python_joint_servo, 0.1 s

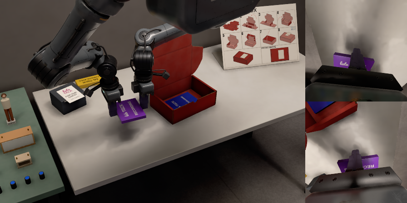R joints 28 11 -77 80 -66 -57 64, 273 15 120, 0 2 -100, -96 27 0, 0. L joints 27 32 -70 91 -64 -48 21, 310 138 122, -1 -3 -100, 96 -27 0, 0. Torso joints 687. Base. Camera -733 752 1045, 64 -50 -59, -62 -78 -1
right.servo_j([0.495, 0.193, -1.347, 1.402, -1.155, -0.987, 1.115])
right.gripper.move(0.000)
left.servo_j([0.464, 0.562, -1.217, 1.588, -1.113, -0.838, 0.359])
left.gripper.move(0.000)
torso.move(0.687)
base.move(0.000, 0.000, 0.000)

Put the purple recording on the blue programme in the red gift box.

right.servo_j([0.496, 0.196, -1.348, 1.412, -1.138, -0.981, 1.108])
left.servo_j([0.461, 0.560, -1.216, 1.593, -1.107, -0.826, 0.355])
base.move(-0.004, -0.003, 0.000)
